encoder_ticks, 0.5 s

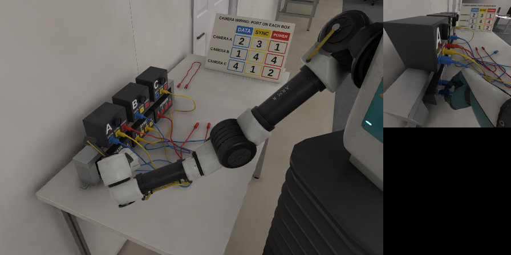R joints 37 7 38 -43 -84 154, 541 -453 38, 38 -41 -83, -75 -67 -1, 0, tips 8 42 122, 15 64 127, 7 45 63, -10 43 56, -22 42 51. Torso joints 452. Base. Camera 512 247 722, -25 -75 -62, -95 32 1
2471,2126,2475,1564,1097,3803,0,8,42,122,15,64,127,7,45,63,-10,43,56,-22,42,51,452,0,0,2048

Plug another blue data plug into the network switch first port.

2490,2130,2438,1561,1121,3813,0,21,78,102,24,18,101,7,45,64,-10,44,56,-21,42,51,452,0,0,2048
